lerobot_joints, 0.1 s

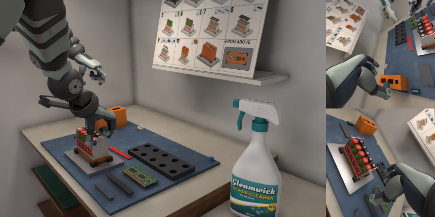R joints 141 18 49 128 38 12 -9, 441 -39 99, 1 2 -100, 92 39 2, 25, tips 13 14 91, 13 67 92, 5 36 62, -8 33 56. L joints 152 39 19 94 17 -38 -69, 544 262 186, 0 0 -100, -70 71 0, 31, tips 12 -9 91, 13 -70 92, 5 -37 62, -8 -34 55. Torso joints 711. Base. Camera 192 -672 378, 55 79 -28, 81 -58 -2
{"right_j1.pos": 141.4, "right_j2.pos": 17.8, "right_j3.pos": 49.1, "right_j4.pos": 128.3, "right_j5.pos": 37.6, "right_j6.pos": 11.6, "right_j7.pos": -8.6, "right_grip.pos": 31, "right_thumb_x.pos": 13.3, "right_thumb_y.pos": 14.3, "right_thumb_z.pos": 91.1, "right_index_x.pos": 13.0, "right_index_y.pos": 66.9, "right_index_z.pos": 91.8, "right_middle_x.pos": 5.1, "right_middle_y.pos": 36.4, "right_middle_z.pos": 62.4, "right_ring_x.pos": -8.3, "right_ring_y.pos": 33.5, "right_ring_z.pos": 55.8, "left_j1.pos": 151.8, "left_j2.pos": 39.3, "left_j3.pos": 19.4, "left_j4.pos": 93.7, "left_j5.pos": 17.3, "left_j6.pos": -37.6, "left_j7.pos": -68.7, "left_grip.pos": 39, "left_thumb_x.pos": 12.4, "left_thumb_y.pos": -9.3, "left_thumb_z.pos": 91.0, "left_index_x.pos": 12.6, "left_index_y.pos": -69.8, "left_index_z.pos": 91.7, "left_middle_x.pos": 5.2, "left_middle_y.pos": -36.6, "left_middle_z.pos": 62.2, "left_ring_x.pos": -8.4, "left_ring_y.pos": -34.0, "left_ring_z.pos": 55.3, "t1.pos": 711.2, "forward.pos": 0.0, "left.pos": 0.0, "turn_left.pos": 0.0}

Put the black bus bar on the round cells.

{"right_j1.pos": 141.7, "right_j2.pos": 19.6, "right_j3.pos": 46.3, "right_j4.pos": 130.7, "right_j5.pos": 39.3, "right_j6.pos": 14.2, "right_j7.pos": -5.0, "right_grip.pos": 23, "right_thumb_x.pos": 13.1, "right_thumb_y.pos": 17.4, "right_thumb_z.pos": 90.3, "right_index_x.pos": 14.0, "right_index_y.pos": 61.9, "right_index_z.pos": 91.8, "right_middle_x.pos": 4.8, "right_middle_y.pos": 36.8, "right_middle_z.pos": 62.8, "right_ring_x.pos": -8.3, "right_ring_y.pos": 33.4, "right_ring_z.pos": 55.8, "left_j1.pos": 151.8, "left_j2.pos": 39.2, "left_j3.pos": 19.4, "left_j4.pos": 93.7, "left_j5.pos": 17.3, "left_j6.pos": -37.6, "left_j7.pos": -68.7, "left_grip.pos": 39, "left_thumb_x.pos": 12.3, "left_thumb_y.pos": -9.2, "left_thumb_z.pos": 90.9, "left_index_x.pos": 12.3, "left_index_y.pos": -69.9, "left_index_z.pos": 91.6, "left_middle_x.pos": 5.2, "left_middle_y.pos": -36.7, "left_middle_z.pos": 62.3, "left_ring_x.pos": -8.3, "left_ring_y.pos": -34.0, "left_ring_z.pos": 55.4, "t1.pos": 711.2, "forward.pos": -0.1, "left.pos": 0.2, "turn_left.pos": 0.0}
